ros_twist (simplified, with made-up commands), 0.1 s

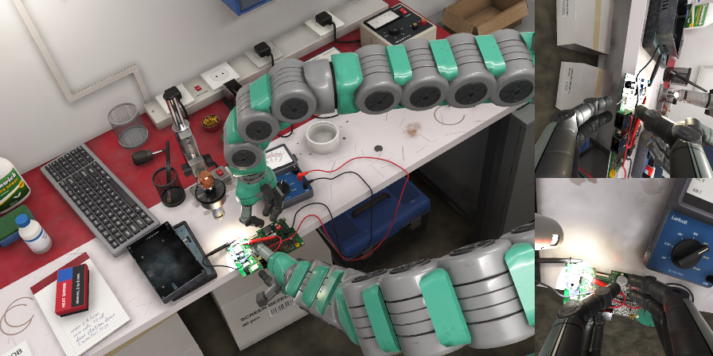R 785 -4 46, 0 0 -100, -44 -90 0, 10, tips 0 -13 144, 12 13 145, -12 13 145. L 765 82 4, 73 -41 -55, 48 -27 84, 30, tips 0 24 145, 12 -23 146, -12 -23 146. Camera 350 669 1069, 34 -57 -75, -93 -34 -16

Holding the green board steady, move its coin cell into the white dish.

right_twist: {linear: {x: 0.002, y: 0.001, z: -0.013}, angular: {x: 0.00, y: 0.00, z: 0.00}}
right_gripper: {position: 0.013}
right_thumb: {thumb_x: 0.000, thumb_y: 0.000, thumb_z: 0.000}
right_index: {index_x: 0.000, index_y: 0.000, index_z: 0.000}
right_middle: {middle_x: 0.000, middle_y: 0.000, middle_z: 0.000}
left_twist: {linear: {x: 0.023, y: -0.011, z: 0.005}, angular: {x: 0.00, y: 0.00, z: 0.00}}
left_gripper: {position: 0.022}
left_thumb: {thumb_x: 0.000, thumb_y: 0.000, thumb_z: 0.000}
left_index: {index_x: 0.000, index_y: 0.000, index_z: 0.000}
left_middle: {middle_x: 0.000, middle_y: 0.000, middle_z: 0.000}
